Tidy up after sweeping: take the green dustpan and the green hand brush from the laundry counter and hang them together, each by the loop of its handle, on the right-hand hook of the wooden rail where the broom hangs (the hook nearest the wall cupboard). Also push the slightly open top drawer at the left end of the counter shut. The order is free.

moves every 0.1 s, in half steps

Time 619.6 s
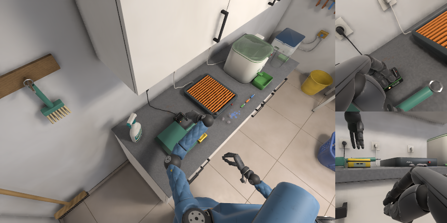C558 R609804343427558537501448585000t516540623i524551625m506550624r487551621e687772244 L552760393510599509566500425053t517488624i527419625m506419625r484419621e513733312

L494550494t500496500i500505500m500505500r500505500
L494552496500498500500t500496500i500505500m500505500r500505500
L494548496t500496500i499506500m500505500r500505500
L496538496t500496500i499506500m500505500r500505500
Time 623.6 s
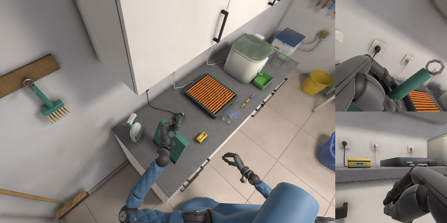C558 R609804343427558536501448585000t516541623i524552624m506550624r487551621e687772244 L515717360569534564568500427016t517473624i525441625m506440624r486441621e462737252

L455408484493502491500e460418493
L457402485488498495500
L458402477490494497500
L454410466490490497500
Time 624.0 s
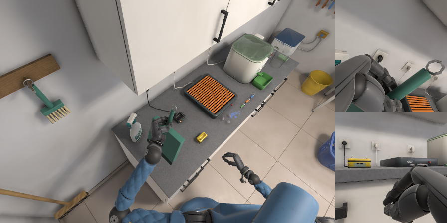C558 R609804343427558536501448585000t516541623i524552624m506550624r487551621e687772244 L505697356569535563570492429016t517473624i525441625m506440624r486441621e455721251

L447418460492486497500
L437430455494480500500
L430444452494474500500
L421458454496470500500
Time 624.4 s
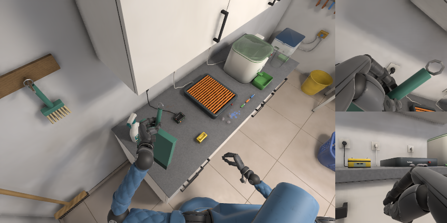C558 R609804343427558537501448585000t516541623i524552624m506550624r487551621e687772244 L490683347558538572580487442016t516473624i525441625m506440624r486441621e455718250

L415468455500466500500
L415476459502464498500
L416480465504464498500
L420478470506464500500
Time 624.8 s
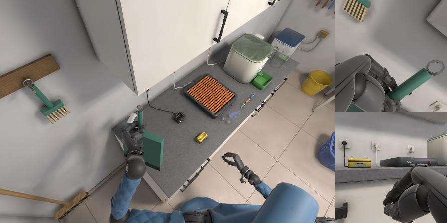C558 R609804343427558536501448585000t516541623i524552624m506550624r487551621e687772244 L470678339538535585592488464016t516473624i525441625m506440624r486441621e456723249

L426476474508462503500
L430472476512464503500e499498492
L433470479514466505500
L437466481513466507500
